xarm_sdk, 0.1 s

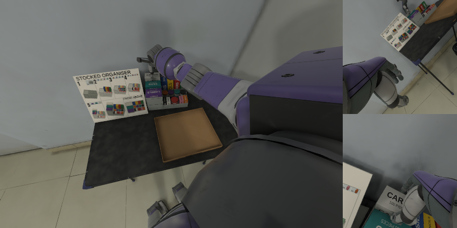R 675 -306 943, 8 13 -99, 87 -49 1, 34, tips 14 13 124, 15 79 125, 7 45 63, -10 43 55. L 176 455 881, 27 3 -96, -81 54 -21, 40, tips 15 -19 124, 24 -74 125, 6 -75 125, -10 -40 66. Base. Head -35 55. Camera 72 -41 1417, 47 -33 -82, -57 -82 0
right.set_servo_cartesian([674.8, -305.6, 942.9, 179.7, -9.0, 60.8])
right.set_gripper_position(300)
right.move_thumb(14.5, 13.2, 124.0)
right.move_index(14.5, 78.7, 125.2)
right.move_middle(6.6, 45.4, 62.6)
right.move_ring(-10.0, 43.4, 55.3)
left.set_servo_cartesian([176.3, 455.3, 881.1, -167.8, 9.9, -121.5])
left.set_gripper_position(356)
left.move_thumb(15.3, -19.4, 124.0)
left.move_index(23.9, -74.4, 125.0)
left.move_middle(6.2, -74.9, 125.0)
left.move_ring(-10.0, -40.1, 66.1)
base.move(0.0, 0.0, 0.0)
head.move(-34.9, 55.1)

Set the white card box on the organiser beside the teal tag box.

right.set_servo_cartesian([674.0, -305.0, 937.9, 179.7, -9.0, 60.8])
right.set_gripper_position(163)
right.move_thumb(15.5, 20.2, 124.0)
right.move_index(15.5, 71.7, 125.2)
right.move_middle(6.6, 45.4, 62.5)
right.move_ring(-9.9, 42.9, 55.7)
left.set_servo_cartesian([176.1, 455.4, 881.1, -167.8, 9.9, -121.5])
left.set_gripper_position(355)
left.move_thumb(15.2, -19.5, 124.0)
left.move_index(23.9, -74.3, 124.9)
left.move_middle(6.2, -75.2, 125.0)
left.move_ring(-10.0, -40.0, 66.2)
base.move(-0.2, 0.0, 0.0)
